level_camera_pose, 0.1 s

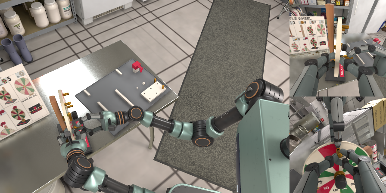R -197 874 457, -94 -8 -32, -9 -87 49, 0, tips 0 -6 143, 12 13 147, -12 -2 143. L -225 855 418, -33 49 80, 92 -1 39, 6, tips 0 11 145, 12 -12 147, -12 -12 147. Base. Camera 1127, 6 81 58, 100 -8 0
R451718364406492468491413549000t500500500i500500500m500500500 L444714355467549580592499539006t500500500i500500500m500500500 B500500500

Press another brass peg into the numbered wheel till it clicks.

R450719364t500519490i500478490m500492496 L444714355467549581592499538000t500478488i500517493m500520491
